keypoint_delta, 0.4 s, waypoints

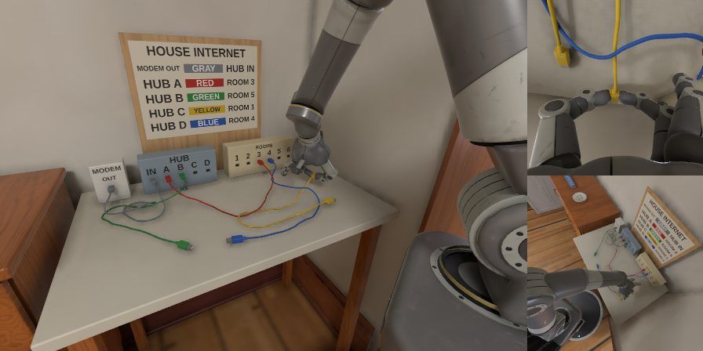R 173 344 745, 24 86 45, -79 -9 60, 10, tips 0 -19 157, 30 102 173, 0 15 160, -30 93 177. Base. Camera 1223, 0 42 91, 100 -1 0

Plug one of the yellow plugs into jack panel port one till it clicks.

R447471509446499529455500502t500509496i500492503m500484491r500501499 B500500500
